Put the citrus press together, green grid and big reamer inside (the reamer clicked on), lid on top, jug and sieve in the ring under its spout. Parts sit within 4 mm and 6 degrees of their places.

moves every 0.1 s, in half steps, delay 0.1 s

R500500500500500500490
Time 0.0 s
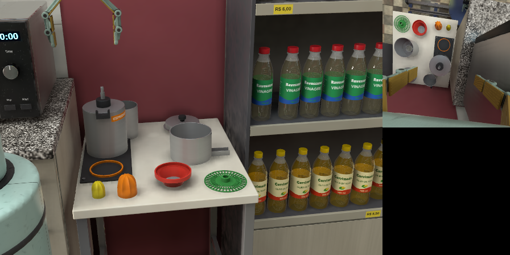C524 R418582600500600500401500486176e408420512

R510508500500498500500
R528522499500494500500
R552542496500488500500
R574560494500482500500
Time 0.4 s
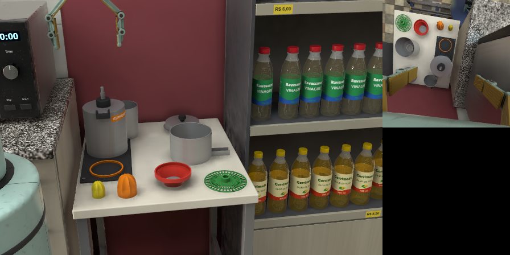C524 R423586600500600500402500481167e411422514

R588570493502478500500
R594572495502474500500
R594574495502470498500
R596576495502468498500
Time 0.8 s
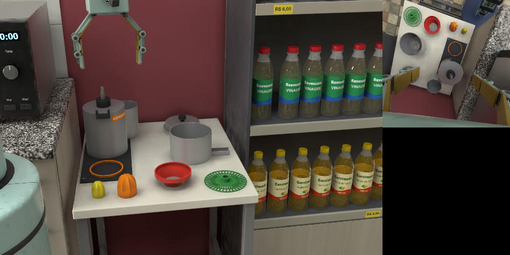C524 R439599599499600500406499466166e420427520

R594574495502466498500
R596574495502466496500
R596574495502466496500
R596574495502468496500
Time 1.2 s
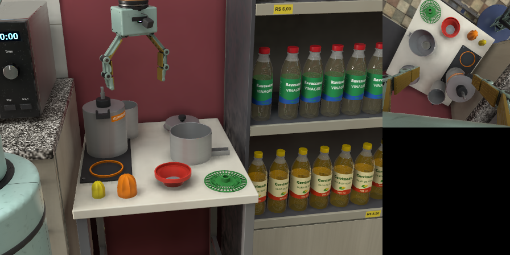C524 R461617598498600499419498442166e437440529

R596574495502468496500
R594576495502470496500
R594576495502474496500
R594574493502476496500
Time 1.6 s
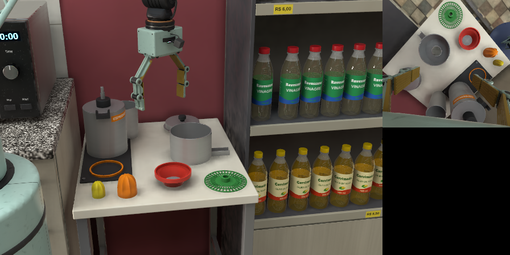C524 R478630597498600499432498427166e448449533

R588568495504482496500
R578560495
R560544498502498496500
R540532499
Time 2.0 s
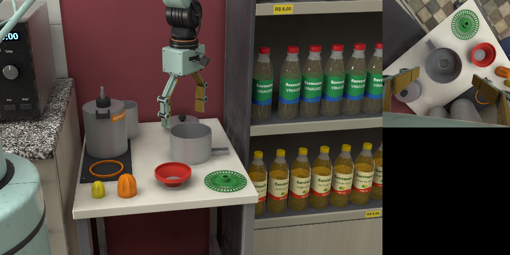C524 R496645596498600499440498420166e464463537

R522516499
R508506500
hold
hold
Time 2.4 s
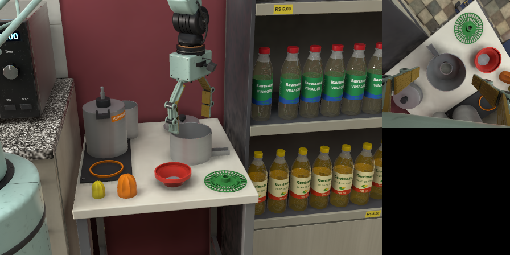C524 R499647596499600500440499420166e466465538

hold
R500516500
R500532500
R500546500
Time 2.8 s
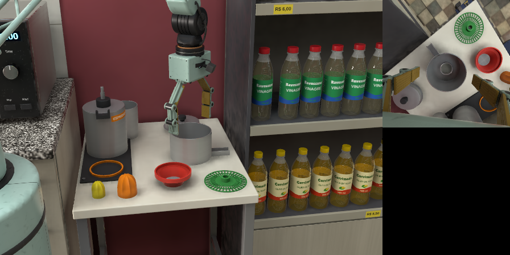C524 R499650595500600500440500420166e467467539

R500544500
R500536500
R500526500
R500512500
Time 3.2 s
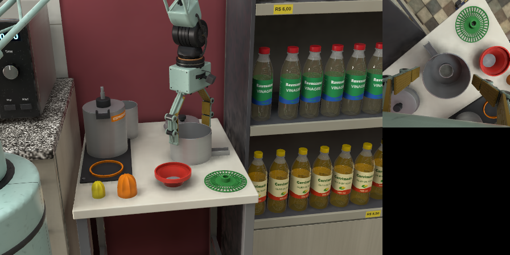C524 R499657596500600499440499420166e468472542

hold
hold
hold
R500500500500500500460
R500500500500500500460
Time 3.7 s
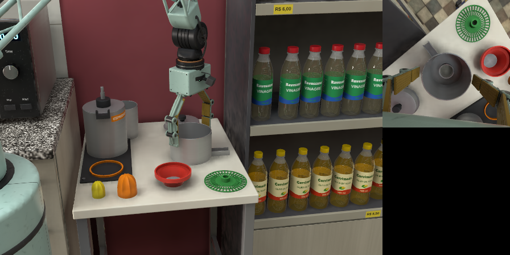C524 R499658596500600500440500420166e468473542

R500500500500500500460
R500500500500500500460
R500500500500500500460
R500500500500500500490
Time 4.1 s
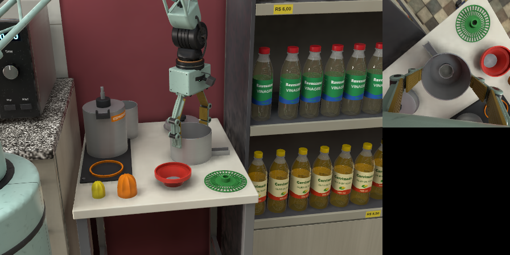C524 R499658595500600500440500420137e468473542

R500496500500500500490
R498478500500504500490
R492454502502510500500
R474424503500524500500
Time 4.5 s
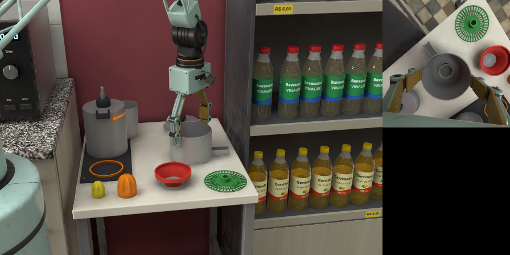C524 R499654596500600500437500422137e467470540

R452406506500538500500
R434402508498548500500
R424406510498554500500
R420410513498558502500
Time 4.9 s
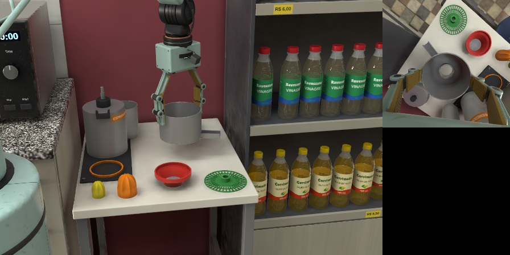C524 R487635597501600501415502447137e455454535

R420408511498562504500
R424404510498564504500
R426404510498566504500
R426402510498566502500
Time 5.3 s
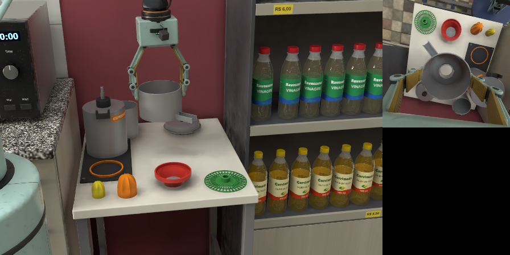C524 R471616599501600501400501490137e442441528

R426404510498564502500
R422408513500562502500
R418414515500560502500
R406428515498554502500
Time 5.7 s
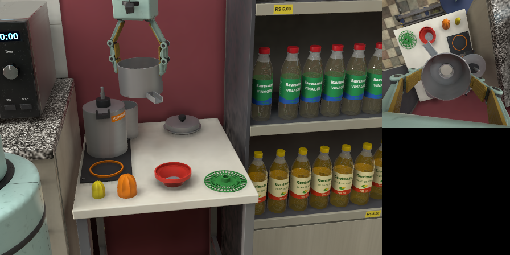C524 R455597602501600501407501536137e429430521

R397446517498548502500
R391472518500534502500
R394494513500522502500
R420520511500510504500
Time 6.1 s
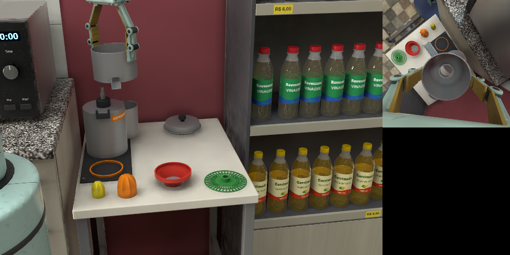C524 R433591605502600500419501559137e416426519

R450538508
R478556505
R494566502
R500556500
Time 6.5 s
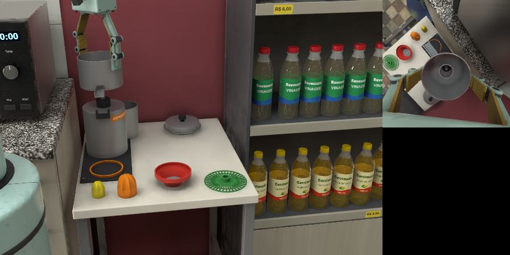C524 R426599606500600500420500561137e414429523

R500540498
R500516498
hold
hold
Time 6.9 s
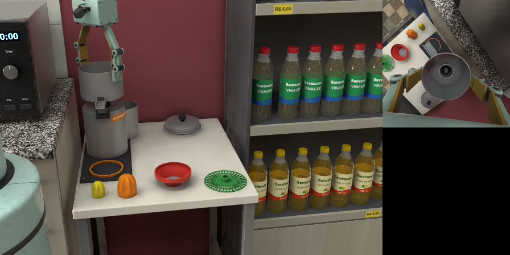C524 R427606606500600500420500560137e415433528

hold
hold
R500508500500498500500
R500516500500496500500
R500524500
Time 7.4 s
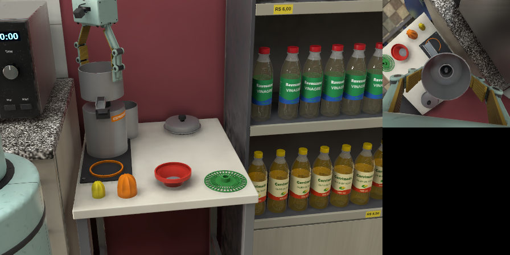C524 R427607606500600500420500560137e415434529

R500526500
R500528500
R500526502
R500522500
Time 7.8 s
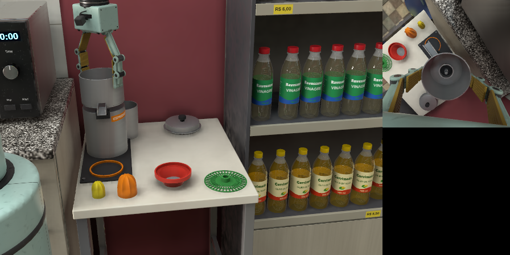C524 R427613606500600500419500559137e415438532

R500516500
R500508500
R500502500
hold
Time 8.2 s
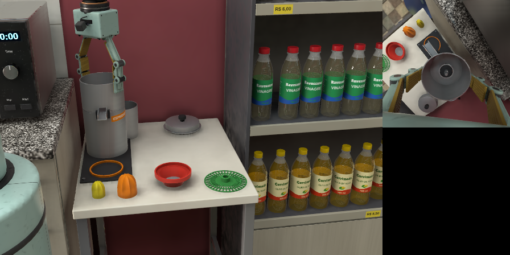C524 R427616606500600500419500559137e416439533

hold
R500504500500500500519
hold
hold
hold
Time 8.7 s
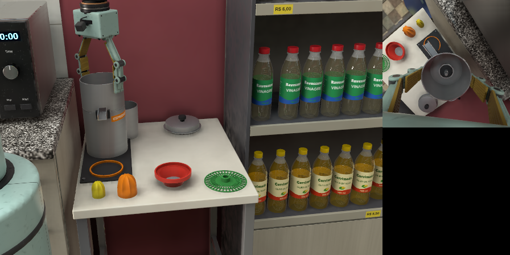C524 R427616606500600500419500559153e416439534

hold
hold
hold
hold
R500480500
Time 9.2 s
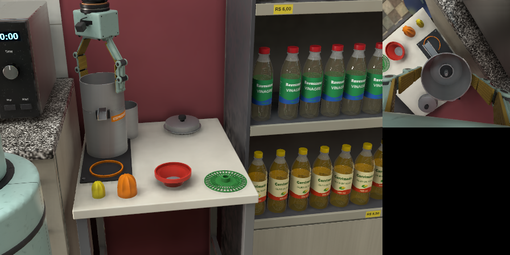C524 R427616606500600500419500559156e416439534

R500460500
R500442498
R502444498
R518454493498504500500
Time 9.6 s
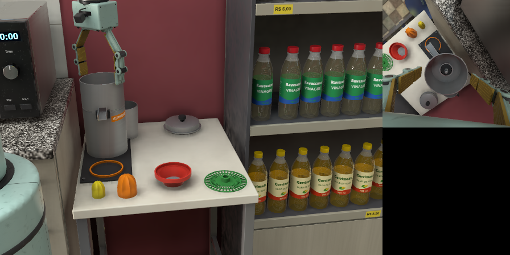C524 R427606606500600501419500559156e415433528

R535466483498508500500
R563478472498516500500
R585482459500522500500
R598490453500528500500
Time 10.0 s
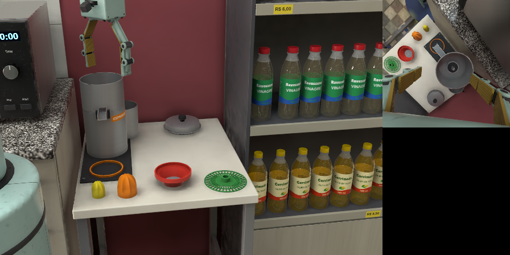C524 R436601601500600500424500565156e418430524

R602498451498530500500
R600506451498534500500
R600516451498534498500
R596530451498536498500
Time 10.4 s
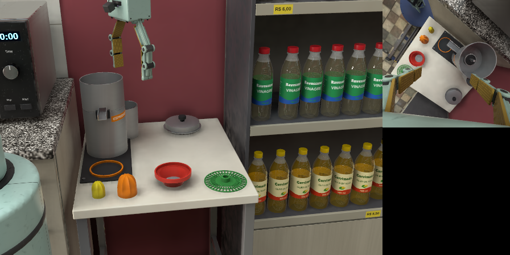C524 R459602590499600501443499582156e433428517

R591544453498538496500
R583562457498538496500
R573572458498538496500
R569580458500538496500
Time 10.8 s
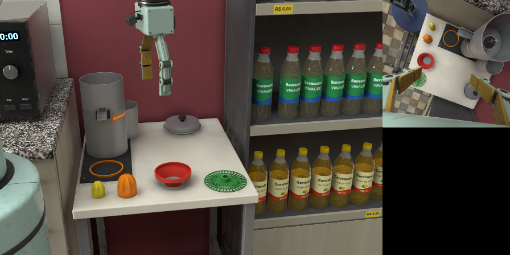C524 R476613581499600500468499595156e446433518

R569580460500538496500
R571578458500536496500
R573576458500536498500
R575574456500534498500
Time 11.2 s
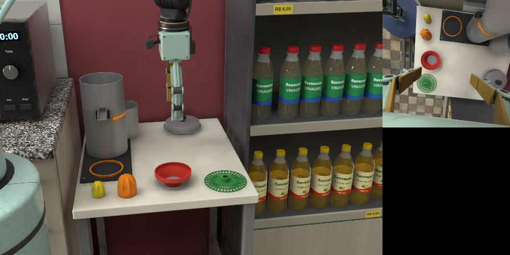C524 R489627573499600500491500600156e457440520

R577570455500532496500
R577568455500530496500
R579564455500528496500
R581562453500522496500
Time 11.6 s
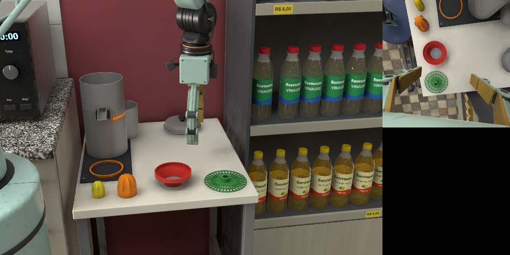C524 R507643563499600500516500599156e476453521

R581560455500514498500
R575550460500508498500
R563542466
R543528477
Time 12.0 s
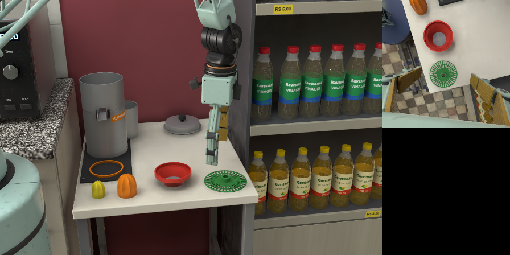C524 R522654554498600500524500597156e490462518

R528518485
R512508494
R504502498
hold
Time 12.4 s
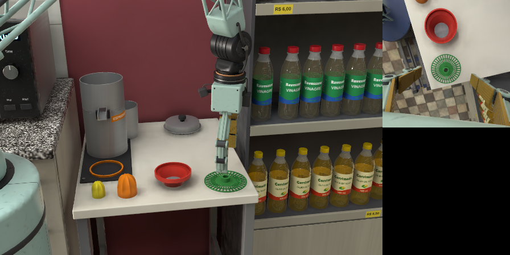C524 R526656552499600500523500597156e493464517

hold
hold
R500514500500500498460
R500530498500500498460
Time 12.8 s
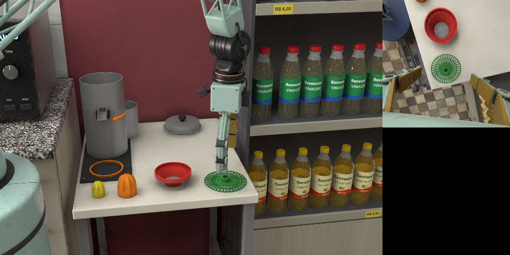C524 R526657552500600500523500597156e492464517

R498542498500500500460
R498540500500500500460
R500536500500500500460
R500534500500500500460
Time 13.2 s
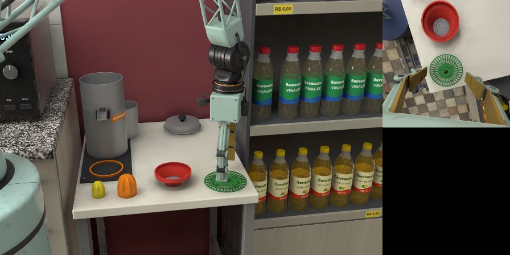C524 R525665552500600500523500597116e495471520

R500528500500500500460
R500520500502500498460
R500512500502500498463
hold
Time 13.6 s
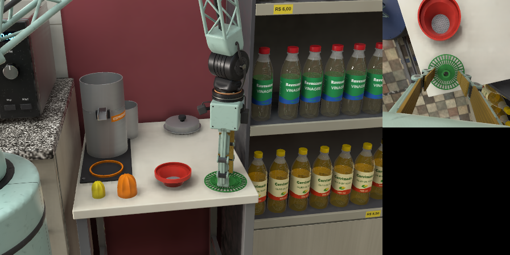C524 R525669552500600500523500597070e496474522

R500500500500500500500
hold
R500500500500500500460
R500500500500500500460
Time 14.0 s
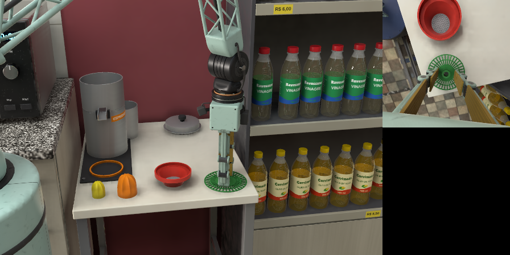C524 R525670552500600500523500597046e497475522

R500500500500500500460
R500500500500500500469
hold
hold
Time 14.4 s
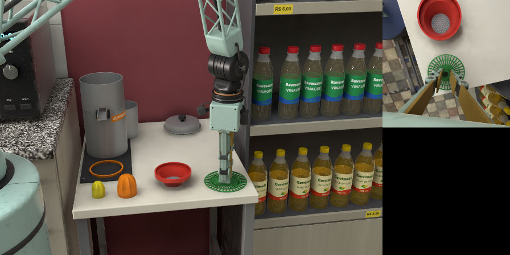C524 R525670552500600500523500597025e497475522

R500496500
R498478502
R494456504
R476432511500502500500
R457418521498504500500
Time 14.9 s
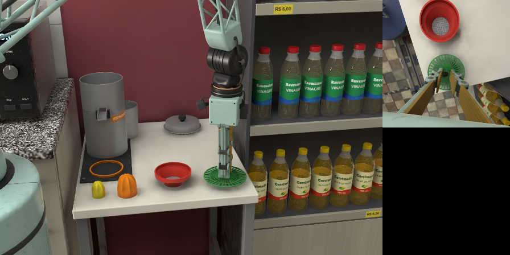C524 R525664553501600501523499597026e495471521

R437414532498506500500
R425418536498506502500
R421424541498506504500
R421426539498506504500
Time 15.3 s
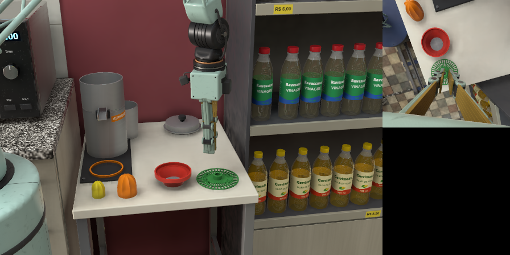C524 R511647559502600501528499596006e481456520

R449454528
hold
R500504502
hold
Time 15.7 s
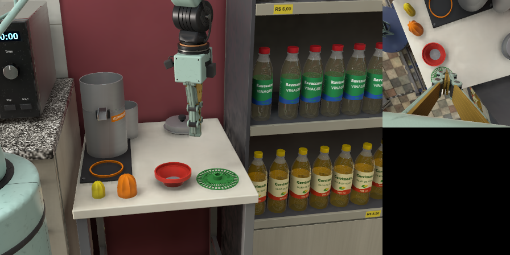C524 R503639563501600500530500596000e470448520

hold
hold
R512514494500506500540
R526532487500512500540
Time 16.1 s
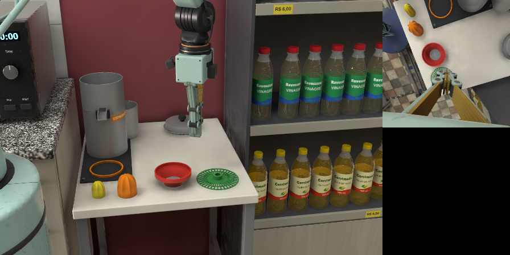C524 R503639564500600500530500595000e471449520

R541554481500518500540
R549564476500522500540
R553570474500524500533
R553566474502524498500
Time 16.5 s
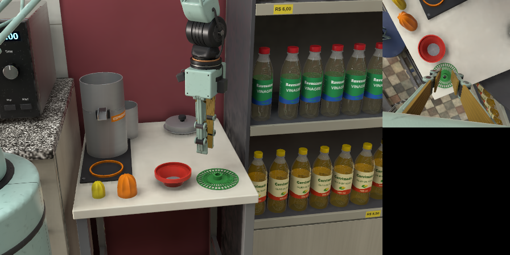C524 R513652559499600499545501589050e483460522

R541550481502518498500
R528534485502512498500
R514516494
hold
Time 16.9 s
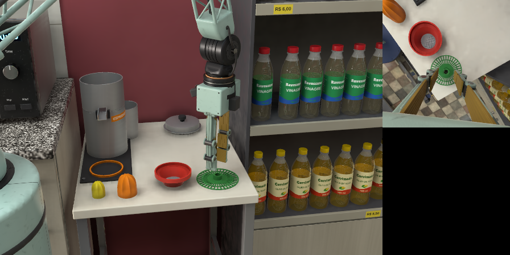C524 R519660556499600500553500585054e489466521

hold
hold
hold
R500514500
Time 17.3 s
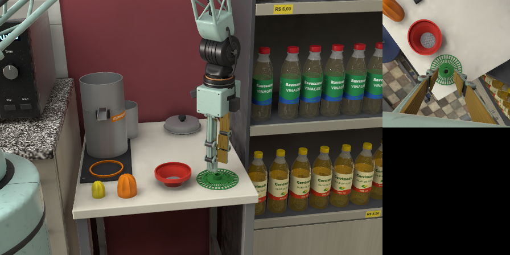C524 R519660555500600501553500585054e489466521

R502528500
R502540500
R502538500
R500532500
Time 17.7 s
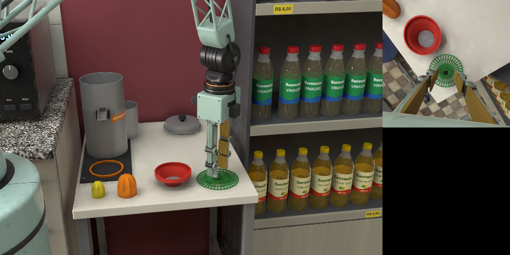C524 R520666555500600500553500585054e491470523

R500522500
R500510500
hold
hold
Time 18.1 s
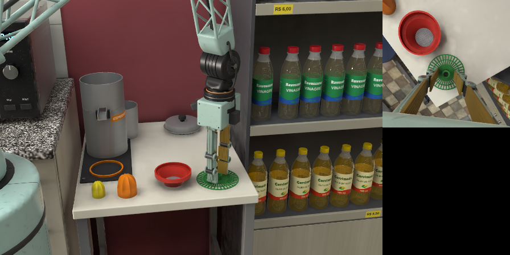C524 R520670556500600500553500585054e493474525

R498500500
hold
hold
R500500500500502500460
R500500500500502500460
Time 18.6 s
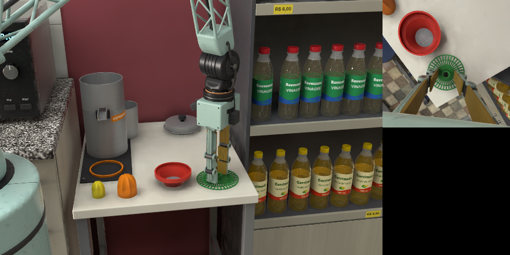C524 R519670556500600500553500585054e493474525

R500500500500500500460
R500500500500498500460
R500500500500500500462
hold
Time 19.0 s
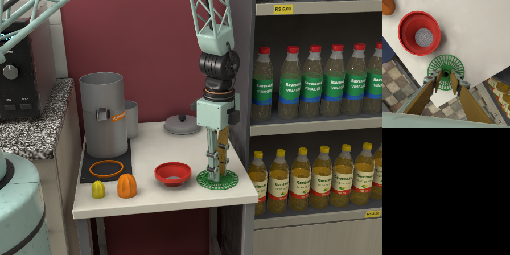C524 R519670556500600501553500585027e493474525

hold
hold
R500488500
R500470500
R496440502
